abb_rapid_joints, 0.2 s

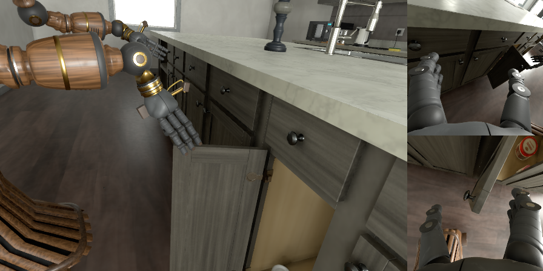R joints -14 0 108 -7 -68 87, 460 -264 709, 43 -12 -89, 4 -99 15, 126, tips 0 -76 145, 23 74 147, 0 74 147, -23 74 147. L joints 10 34 76 100 -61 25, 623 332 873, 58 -73 -36, -70 -68 24, 126, tips 0 76 145, 23 -74 147, 0 -74 147, -23 -74 147. Torso joints 769. Camera 191 -821 999, 49 77 -41, 86 -51 8
T_ROB_R: MoveAbsJ [-13.8,-0.1,107.6,-7.5,-68.0,87.2], vmax, fine, tool0;
T_ROB_R: g_MoveTo 126.1;
T_ROB_R: Set_thumb [0.0,-75.7,144.9];
T_ROB_R: Set_index [23.0,73.9,146.7];
T_ROB_R: Set_middle [0.0,73.8,146.6];
T_ROB_R: Set_ring [-23.0,73.8,146.6];
T_ROB_L: MoveAbsJ [10.0,34.1,75.8,100.4,-60.8,24.9], vmax, fine, tool0;
T_ROB_L: g_MoveTo 126.1;
T_ROB_L: Set_thumb [0.0,75.8,144.9];
T_ROB_L: Set_index [23.0,-74.1,146.5];
T_ROB_L: Set_middle [0.0,-74.1,146.5];
T_ROB_L: Set_ring [-23.0,-74.1,146.5];
Set_torso [768.5];

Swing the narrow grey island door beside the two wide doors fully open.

T_ROB_R: MoveAbsJ [-15.5,-0.9,115.5,-7.8,-74.2,86.0], vmax, fine, tool0;
T_ROB_R: Set_thumb [0.0,-76.0,144.8];
T_ROB_R: Set_index [23.0,74.4,146.5];
T_ROB_R: Set_middle [0.0,74.2,146.4];
T_ROB_R: Set_ring [-23.0,74.2,146.4];
